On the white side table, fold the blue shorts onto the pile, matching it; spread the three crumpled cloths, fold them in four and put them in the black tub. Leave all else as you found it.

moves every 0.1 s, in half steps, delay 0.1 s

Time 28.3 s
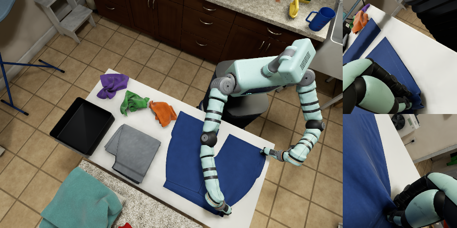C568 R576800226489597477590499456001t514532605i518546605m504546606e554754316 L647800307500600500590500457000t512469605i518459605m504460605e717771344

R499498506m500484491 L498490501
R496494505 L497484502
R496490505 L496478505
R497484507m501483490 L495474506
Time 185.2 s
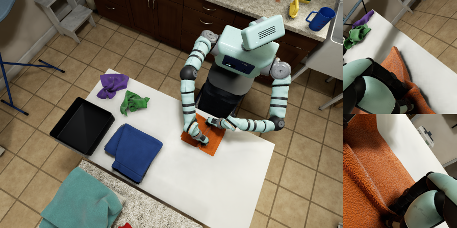C568 R552799322497600494590500456004t512525604i518542606m503541606e525720396 L567799353500600500590500456004t513473604i518457605m503455605e658768346

Rt506539479
Ri495472482m502484490 Li497526485m501514492
hold
hold
hold
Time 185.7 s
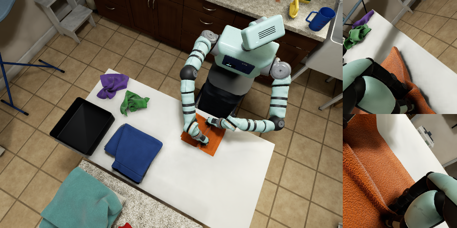C568 R552799322497600493590500456003t513525604i519542606m503541606e525720396 L567799353500600500590500456004t514473604i518458605m505456605e658768346

hold
Lm499514492
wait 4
R497488502 L501486502
R498470501499500498500 L501468502499500498500
R503452500 L501452504
R507442503498500497500 L500442507499500498500m500515492
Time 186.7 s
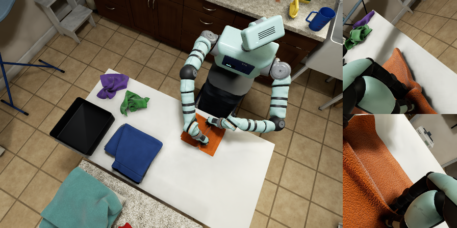C568 R552796321498600493590499456003t513525604i519542606m503541606e524716397 L567795352500600500590499456004t514473604i518457606m505456605e657764344

R508434501498500497500 L501436504499500498500
R507432500499500496500 L502436503499500498500t505460477
R509434499497500492500 L504436502498500494500i497527484
R510436497493500487500 L506436498497500492500t505459477
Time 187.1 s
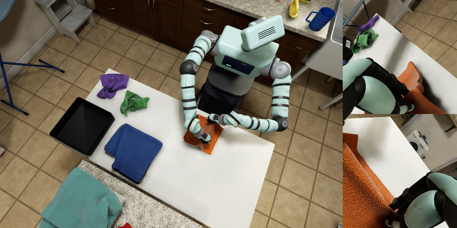C568 R554782321501600492590496456003t513526604i519542606m503541606e524708399 L567782353502600498590498456004t514473604i518458606m503457605e656754341

R510438497493500487500 L508440497497500492500
R510442497495498489500 L512444496497500492500
R510450497495498489500 L515450497498500494500
R510460497496500491500 L513460498496500495500m502515492
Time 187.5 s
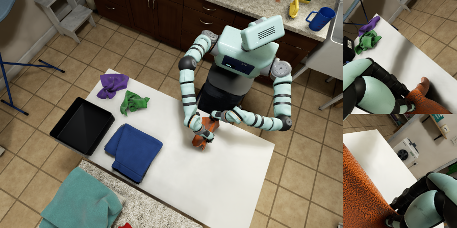C568 R556770320509599488589486457003t513526604i519542606m503541607e522705401 L569769351508600496590491456003t513473605i518458606m503457605e655744339

R507476500 L509476499
hold
R501498502499500498500 Lt505458476
hold
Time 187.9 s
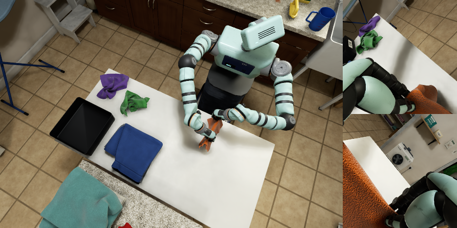C568 R558766319512598486589483457003t513526604i519543606m503541607e522704402 L571766351509599495589490456003t513474605i518458605m503457606e656741339

hold
Lm502515491
hold
hold
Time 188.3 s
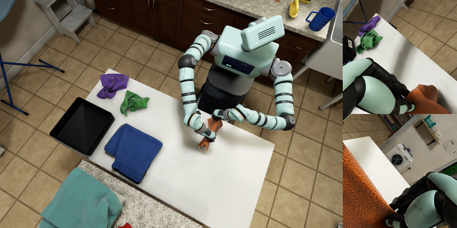C568 R558766319513598486589482457003t513526604i519543606m503541607e522704402 L571766351509599495589490456003t513474605i518458605m503457606e656741339

hold
hold
hold
hold
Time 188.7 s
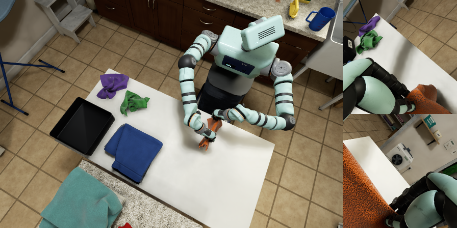C568 R558766319513598486589483457003t513526604i519543606m503541607e522704402 L571766351509599495589490456003t513474605i518458605m503457606e656741339

R487512509498500497500 L489514508500500497500
R473530517497500492500 L475532516499500496500
R461544521496500491500 L462542520496500495500
R455550523496500491500 L456548522495500494500
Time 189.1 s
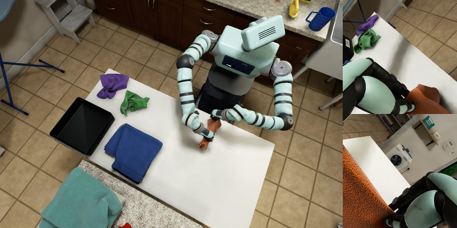C568 R554770321516597485588479457003t513526604i519543606m503541607e516708404 L567771353511599495589488456003t513474605i518458605m503457606e650744339

R454552526495500489500 L454552526495498494500e446534514
R451554528493500487500m502483489 L451556528495498494500
R449554529493500487500 L448554528495500494500
R447552529495500489500 L447550529495500494500
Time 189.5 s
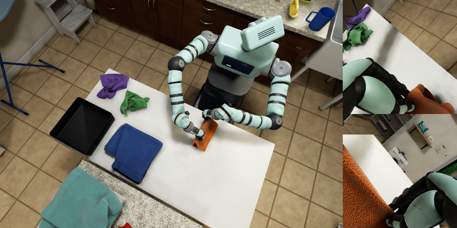C568 R544783326524595480586470458003t512527604i519543606m503542607e505719409 L557783357517598492588481457003t513474605i518458605m503458606e638750343

R447544529497500492500 L445544530
R447536529498500494500 L447536529499500498500
R454528526498498497500 L453528527499500498500
R462520523498498497500 L462522523
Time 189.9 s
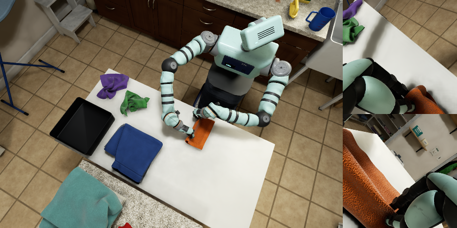C568 R532792331530593478584463459003t512527604i519543606m503542607e498727413 L545792363520597491587478457003t514474605i518458605m503458606e626753349

R478510514 L479510512
L495500506
hold
L503498500
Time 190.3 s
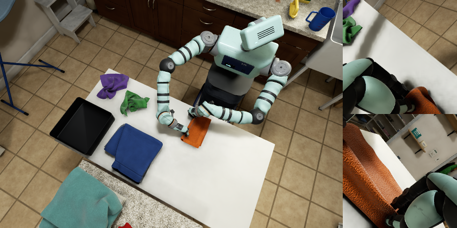C568 R527795334531592477583462460003t512527604i519543606m503542607e497729415 L541795365520597490587477457003t513474605i518458605m503458606e623754350

hold
L501498502499500498500
Rt505534483i496475486m502487492 Lt504462480i497523487m502511493
Rt502515495i498495497m500504498 L502496503t501481492i500504497m501497498
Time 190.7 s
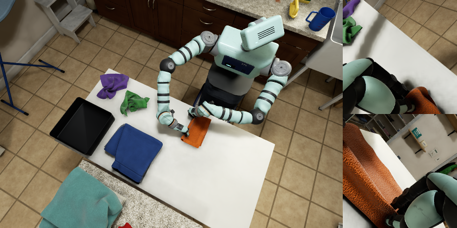C568 R527795334531592477584462460003t512527604i519543606m503542607e497729415 L541795365521597490587477457003t513474605i518458605m503458606e623754351

Rt501491501i500519501m500520500 L501494502t499506499i500481501m500481500
R501494502t501481501i500525500m501527499 Lt499515500i500475500m501480500
Rt501477501i499524498m502525498 L501496502t499519500i499476498m502482499
R501496504t500483500i499517498m501515498 L501494502i499485498m501487499
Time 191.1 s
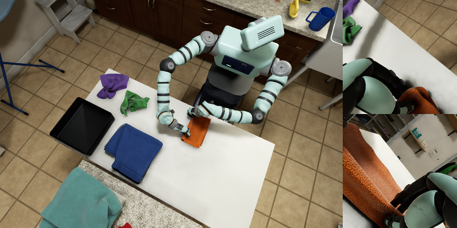C568 R527795334531592477584462460031t513517605i518561607m503562607e497729415 L540795365521597490587477457027t513480605i518440606m503441606e623754351

R501494504t500494500i500507499m500506499 L501492502501498502500t500506500i500495500m501493500
R501492504501502502500i500502500m500501500e507492493 L502492503501498504500t500501500
R500486503504502505500t500502500e508484494 L502488503502498506500m500500501
R498478504504502509500i500499500m500499500 L501480502503498508500i500501500m500501500
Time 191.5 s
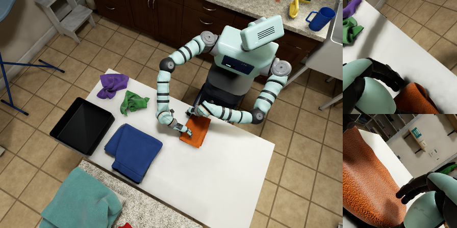C568 R527794334530593478583463459052t513507605i518571605m504571605e497726415 L540794366519598490588479458046t512490604i518431606m504431605e624754350

R496470505504502509500 L501472502503498508500
R495462506504502509500 L501466502503498508500
R493460507504502509500 L501462502503498508500
R495460506504502509500 L503462500503498508500
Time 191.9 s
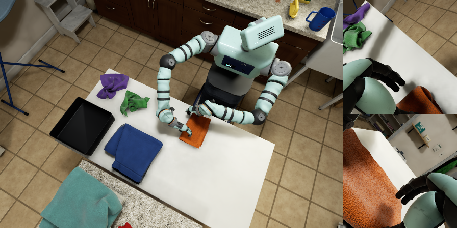C568 R525788335523595480585470457050t513508605i518571605m504571605e497718416 L539788366514599493590485459045t512490604i518432605m504433605e625752349

R495466506506504508500 L506464501503494508500
R495472506507502507500 L510466497503488508500
R495476506506502505500 L523468494502484506500
R496478508505502504500 L535470490502482503500
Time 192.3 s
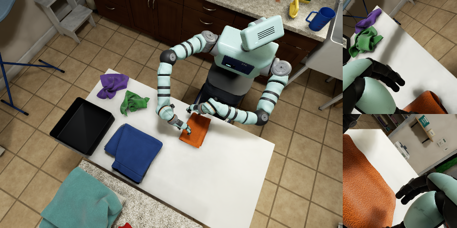C568 R523781336518597484586477454050t513508605i518571605m504571605e499712417 L541781365508600496593491465045t512490604i518432605m504433605e629750346

R498480511505502504500 L547468483502482503500
R498478511505502504500 L558468478501480504500
R501480512506502505500 L568468475501480504500
R501482512506500505500 L576468472501480504500
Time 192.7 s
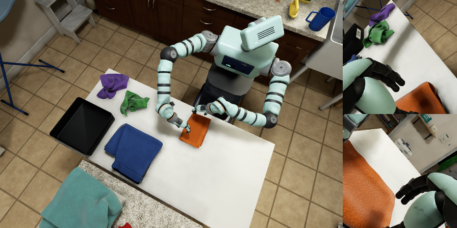C568 R521778338515598488586481452050t513508605i518571605m504571605e499708419 L551774361506600498598494479045t512490604i518432605m504433605e643747341

R499482513505500504500 L579470470501480504500
R499484516505502504500 L581472469502482503500e586494492
R501484514505502504500 L581474469502482503500e585494498
R498484514505502504500e500496503 L579474470500480503500e584490501
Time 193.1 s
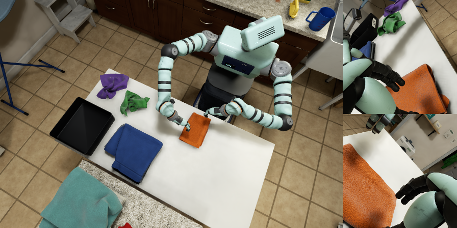C568 R521774341511599492586486450050t513508605i518571605m504571605e500704420 L568768354502600499600498493045t512490604i518432605m504433605e662744339

R498486514505502504500e496500505 L576478472501480502500
R498484514505502504500e497496507 L570478474501480502500
R498484514504502505500e500494503 L569478472500480500500
R498486514504502505500e501494504 L570480474500480497500
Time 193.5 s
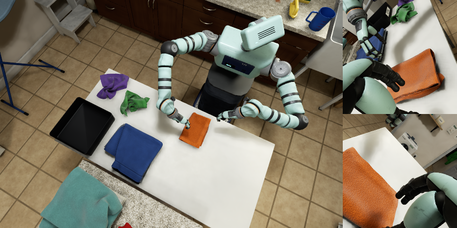C568 R520771344508600495585491448050t513508605i518571605m504571605e499702423 L586763347499600499599501511045t512490604i518432605m504433605e680740341

R498488514504504505500e499494508 L570482474502480499500
R498486514504504505500e494498509 L569482472500478500500
R498486514504502505500 L569482472499478498500
R496490515504502505500 L570484474500480497500
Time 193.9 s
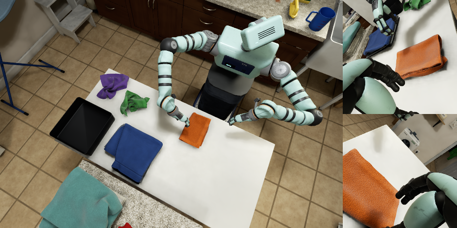C568 R519770346505600498584495446050t513508605i518571605m504571605e498700426 L600760342500600499597500525045t512490604i518432605m504433605e695735347

R496488515504502505500 L572484473500480500500
R499488516502502506500 L573486472500480500500
R499492513501502504500 L558490478499484498500
R499494508501502502500 L527494490499492498500
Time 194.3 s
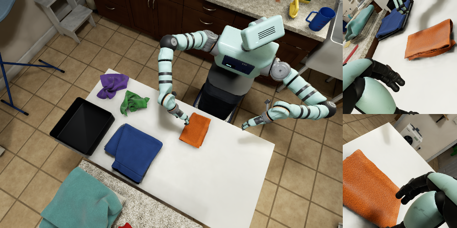C568 R519768349500600499583499445050t513508605i518571605m504571605e498697428 L615758335500600500592500539045t512490604i518432605m504433605e709728357

hold
hold
hold
hold
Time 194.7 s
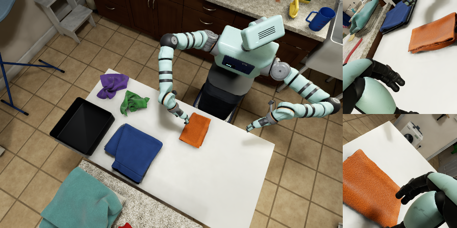C568 R518768349500600500583500444050t513508605i518571605m504571605e498697428 L617758334500600500591500541045t512489604i518432605m504433605e709728357

hold
L501496504
hold
hold
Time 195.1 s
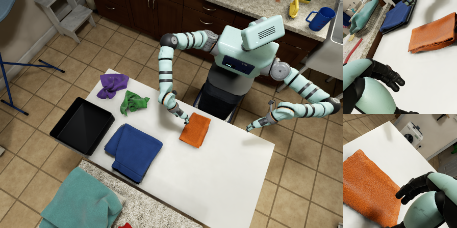C568 R518768349500600500583500444050t513508605i518571605m504571605e498697428 L617758335500600499591500541045t512489604i518432605m504433605e709728357

R501496502
R504496499499500498500
R514496492495502496500
R528496480489506491500
R542496470482512486500
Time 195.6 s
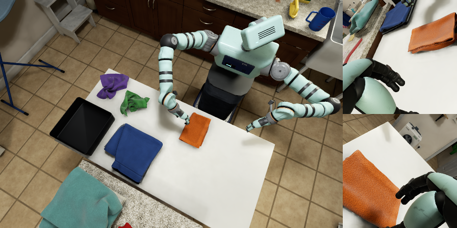C568 R521767347502600497582496443050t513508605i518571605m504571605e498698427 L617758335500600499591500541045t512489604i518432605m504433605e709728357

R555492460479516481500
R562486453476522478500
R567482449476530473500e498522484
R566480448476536470500e497528482
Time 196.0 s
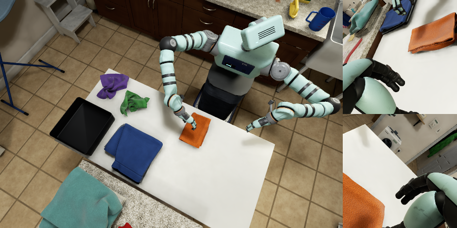C568 R533766337515597481571476434050t513508605i518571605m504571605e497701425 L617758335500600499591500541045t512489604i518432605m504433605e709728357

R561478451479544468500e494534485
R551480458485550466500e495534486
R538486467493556466500e495536486 Le498506497
R527496483501560470500e493538487
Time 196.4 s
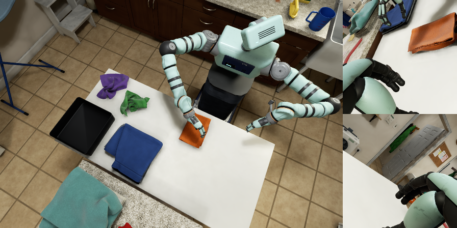C568 R547761325528587460531452418050t513508605i518571605m504571605e497707423 L617758335500600500591500541045t512489604i518432605m504433605e709728357

R517510500510560476500e492542489
R510522517518558480500e493544487
R505532534525554487500e495540489
R502536550530550493500e497534490
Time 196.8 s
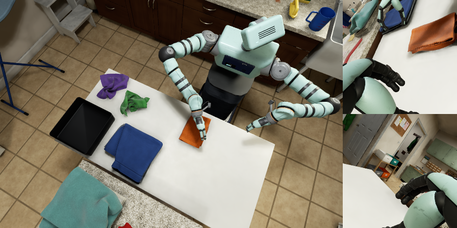C568 R549765326525588459491460409050t513508605i518571605m504571605e495715421 L617758335500600499591500541045t512489604i518432605m504433605e709728357

R501538566534542500500e497532492
R500534572536534506500e497534492
R500528574534526510500e500530493
R500522574532518514500e499522496
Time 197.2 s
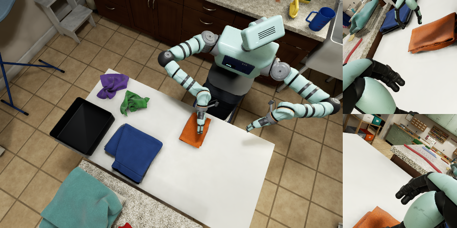C568 R549774341514596477463483409050t513508605i518571605m504571605e494722420 L617758335500600500591500541045t512489604i518432605m504433605e709728357

R498514568528512514500e499520496
R496510560524506512500e499524496
R497506547518504512500e499520496
R496500532514502509500e502510496
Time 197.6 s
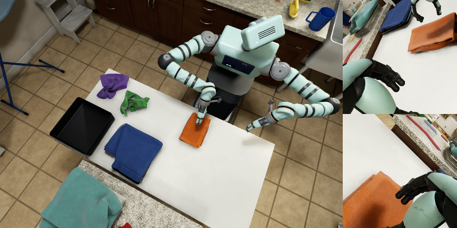C568 R548778355504600495457497410050t513508605i518571605m504571605e494726419 L617758335500600500591500541045t512489604i518432605m504433605e709728357

R496498522509500506500e502506499
R499496513e502504499
R499498506501500502500
hold
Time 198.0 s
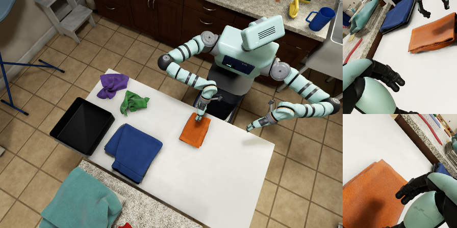C568 R548778359500600500456500410050t513508605i518571605m504571605e494727419 L617758335500600499591500541045t512489604i518432605m504433605e709728357

hold
hold
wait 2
R498498501
hold
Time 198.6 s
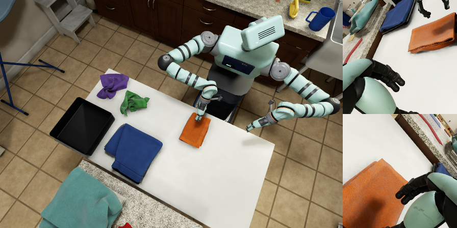C568 R548778359500600500456500410050t513508605i518571605m504571605e494727419 L617758335500600499591500541045t512489604i518432605m504433605e709728357

hold
R500508503
R500522503
R500532503
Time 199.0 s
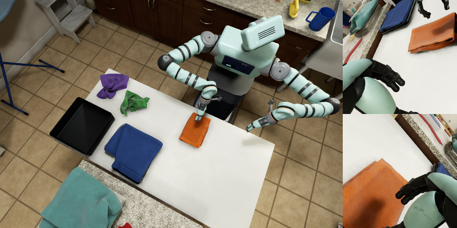C568 R547780359500600500456500410050t513508605i518571605m504571605e494728419 L617758335500600499591500541045t512489604i518432605m504433605e709728357

R500538503
R500540503
R500542503
R500540503
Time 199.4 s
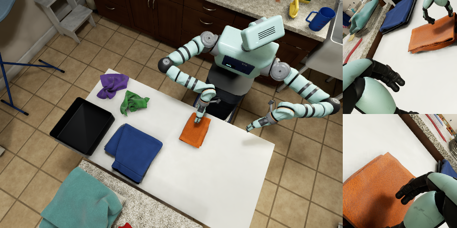C568 R547790359500600500456500410050t513508605i518571605m504571605e494735418 L617758335500600500591500541045t512489604i518432605m504433605e709728357

R501538502
R501534502
R500528503
R500514503
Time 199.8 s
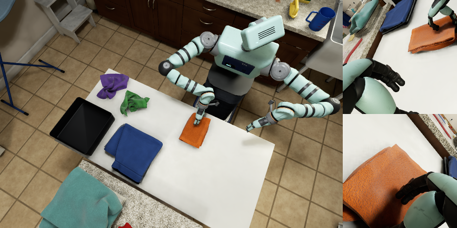C568 R547797359500600500456500410050t513508605i518571605m504570605e494740418 L617758335500600499591500541045t512489604i518432605m504433605e709728357

hold
R500504503m500501501
hold
Rt500502500i500497501m500498501
Rt500505500i500494500m500495500
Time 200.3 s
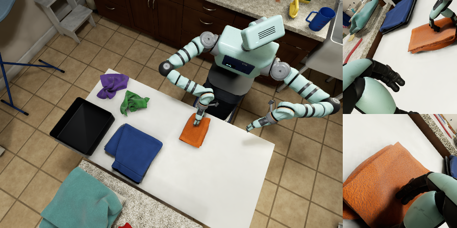C568 R547798359500600499456499410049t513508604i518570605m503570605e494741418 L617758335500600499591500541045t512489604i518432605m504433605e709728357

hold
Rt500505500m500495500
Rt500504500i500495500m500495500
Rt500504500i500495500
Rt500504500m500496500
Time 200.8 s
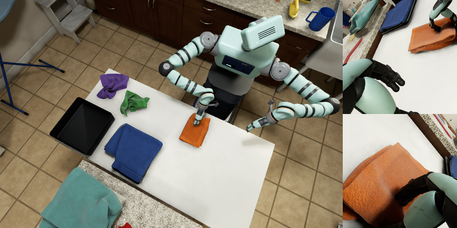C568 R547798358500600499456499410040t513513605i518566605m503566605e494741418 L617758335500600499591500541045t512489604i518432605m504433605e709728357

Rt500504500i500495500m500496500
Rt500504500i500495500m500496500
Rt500505500m500496500
Ri500495500m500496501
Rt500505500i500495500m500496501
Rt500505500i500494500m500495500
Rt500505500i500494500m500494500
Rt500506500i500493500m500494500
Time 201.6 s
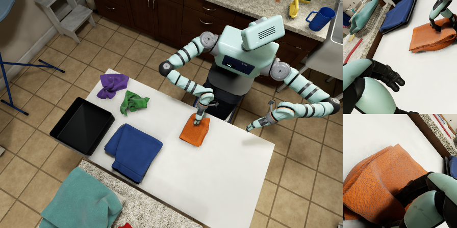C568 R547798358500600499456499410032t513517605i518562606m503562606e494741418 L617758335500600499591500541045t512489604i518432605m504433605e709728357

Rt500506500i500493500m500494500
Rt500507499i500492499m500500499
Rt500508499i500497499
Rt502517495i500487496m500493498
Rt504530488i499478492m500488497
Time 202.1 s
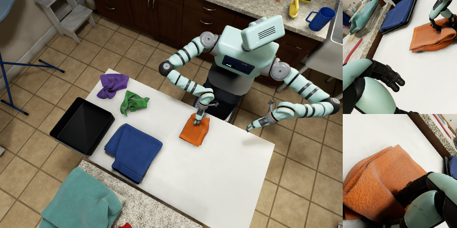C568 R547798358500600499456499410026t512522605i518559606m503560605e494741418 L617758335500600499591500541045t512489604i518432605m504433605e709728357

Rt505539480i499470488m500484495
Rt505533482i499476489
Rt505531483i500478490
Rt505531483i499478490m501490497
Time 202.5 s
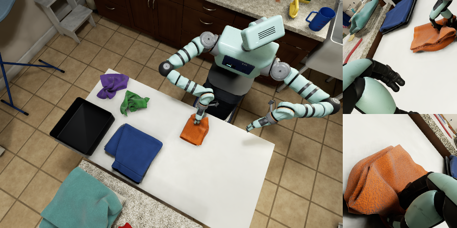C568 R547798359500600500456500410010t512530603i517552604m503553603e494741418 L617758335500600499591500541045t512489604i518432605m504433605e709728357

Rt505532483i499477490
Rt505532482i500476489m501489496
Rt505533482m500488496
Rt505533481i499475488m500487495
hold
Rt506534481
hold
Ri499475488
Rm501487495
hold
Rt505535480i498475487
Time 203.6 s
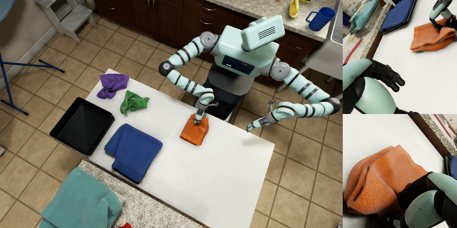C568 R547798359500600500456500410009t513529603i518551605m504552605e494741418 L617758335500600499591500541045t512489604i518432605m504433605e709728357

hold
Ri498475487
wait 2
R498484501498500501500m500487494
R496462498497500502500
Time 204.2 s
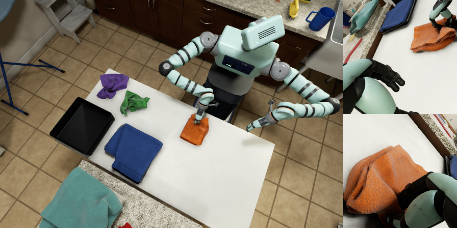C568 R547797358499600499456499410009t513529603i518550605m504551605e494740418 L617758335500600500591500541045t512489604i518432605m504433605e709728357

R494444495494500502500
R493436493494500502500
R491432491495500504500
R489428488494500505500
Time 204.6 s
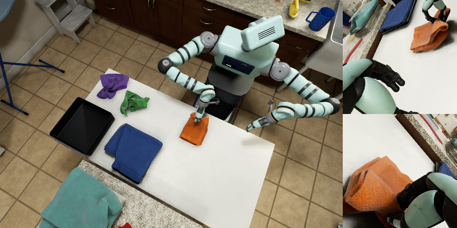C568 R546784356498600495456495410009t513530603i517550605m504551605e493732419 L617758335500600499591500541045t512489604i518432605m504433605e709728357

R481426487491500504500t505535480i499474487
R475422486491500504500
R467422485489500505500
R460422482489500505500t505535480m500487494
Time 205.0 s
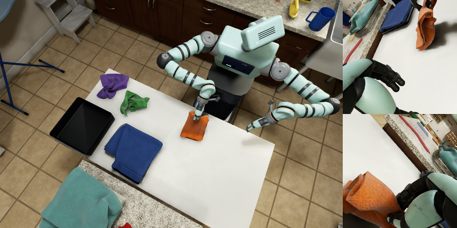C568 R540768352494599488457487411008t513530603i517551605m504551605e492724423 L617758335500600500591500541045t512489604i518432605m504433605e709728357

R454426481489500505500
R452432481489500505500
R448438479487500507500i499473486
R445442478489500505500
